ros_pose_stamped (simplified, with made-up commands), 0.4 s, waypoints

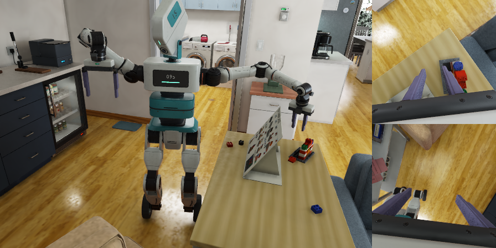R 407 -303 394, 0 0 -100, 0 -100 0, 128. L 127 769 149, -22 15 -97, 63 78 -2, 47. Base. Camera 1628 164 812, -91 -4 -41, -6 100 3
right_pose: {position: {x: 0.4065, y: -0.3031, z: 0.3937}, orientation: {x: 1.000, y: -0.001, z: 0.000, w: 0.000}}
right_gripper: {position: 0.1280}
left_pose: {position: {x: 0.1271, y: 0.7691, z: 0.1487}, orientation: {x: -0.331, y: -0.934, z: -0.033, w: 0.127}}
left_gripper: {position: 0.0468}
base: {forward: 0.0000, left: 0.0000, turn_left: 0.000}

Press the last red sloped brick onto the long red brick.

right_pose: {position: {x: 0.4066, y: -0.3032, z: 0.3936}, orientation: {x: 1.000, y: -0.001, z: 0.000, w: 0.000}}
left_pose: {position: {x: 0.1768, y: 0.7778, z: 0.1421}, orientation: {x: -0.340, y: -0.934, z: -0.023, w: 0.104}}
base: {forward: -0.0004, left: 0.0000, turn_left: 0.000}
